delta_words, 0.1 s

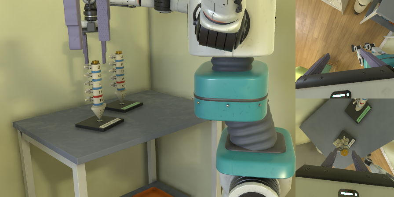R -226 248 1580, 0 100 0, 100 0 -5, 60. L -116 77 775, 0 100 0, 27 0 96, 128. Base. Camera 1287, -1 26 97, 100 4 0

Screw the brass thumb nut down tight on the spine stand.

R up 5 B500500500
